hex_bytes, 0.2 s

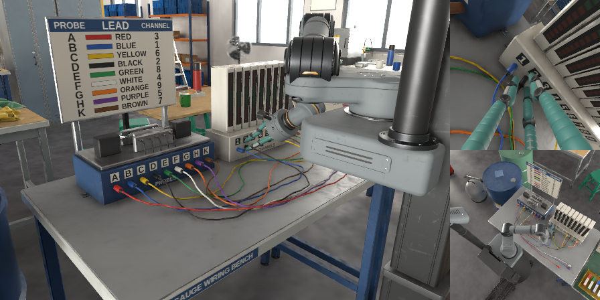R 99 418 1255, -57 59 56, -42 -80 42, 27. Base. Camera 480, 0 33 94, 100 0 0

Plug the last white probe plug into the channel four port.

7FD8017BE800800800BDD800800800
